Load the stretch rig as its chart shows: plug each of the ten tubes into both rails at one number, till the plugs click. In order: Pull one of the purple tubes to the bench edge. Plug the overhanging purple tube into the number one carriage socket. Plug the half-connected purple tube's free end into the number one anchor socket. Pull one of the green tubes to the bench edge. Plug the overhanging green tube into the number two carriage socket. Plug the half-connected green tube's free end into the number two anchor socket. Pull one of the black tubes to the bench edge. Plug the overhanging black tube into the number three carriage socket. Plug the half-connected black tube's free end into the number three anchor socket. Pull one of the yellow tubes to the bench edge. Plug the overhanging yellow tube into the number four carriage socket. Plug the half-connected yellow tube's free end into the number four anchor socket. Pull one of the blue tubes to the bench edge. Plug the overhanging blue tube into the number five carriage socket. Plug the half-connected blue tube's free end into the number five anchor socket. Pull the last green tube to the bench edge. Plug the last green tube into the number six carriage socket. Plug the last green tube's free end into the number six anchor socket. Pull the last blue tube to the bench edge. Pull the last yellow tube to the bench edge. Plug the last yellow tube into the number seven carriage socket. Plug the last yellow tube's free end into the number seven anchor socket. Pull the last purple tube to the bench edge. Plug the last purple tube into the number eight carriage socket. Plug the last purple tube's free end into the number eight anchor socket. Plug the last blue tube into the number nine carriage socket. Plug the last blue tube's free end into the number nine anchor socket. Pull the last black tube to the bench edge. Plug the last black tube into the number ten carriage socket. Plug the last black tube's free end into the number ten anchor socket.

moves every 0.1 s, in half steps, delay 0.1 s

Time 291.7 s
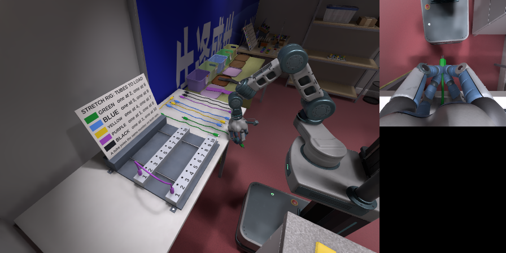C541 R578683429524596487406519472005t500489658i512500659m500513660r485500660e608565430

Ri492500499
Rt500502499i494500498m500493497r505500498
Rt500507497i489500494m500485493r513500494
Ri489500493
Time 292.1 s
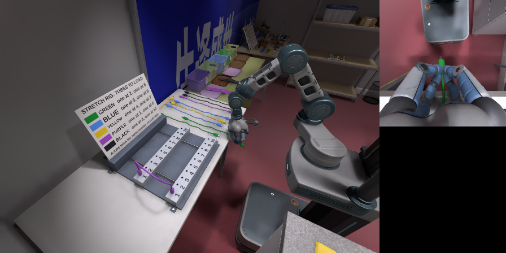C541 R578683429524596487406519472006t500488658i509500660m500513660r485500659e608565430

R502492500
R504480498
R508460496
R510438494500500502500
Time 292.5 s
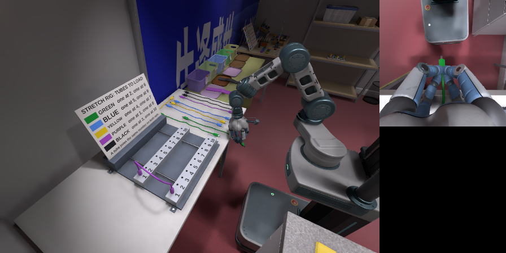C541 R578680429524596487406519472005t500489657i509500659m500513660r485500659e609564429

R514410492502494508500
R518386490504486516500
R522364488508476524500
R526350486512472528500
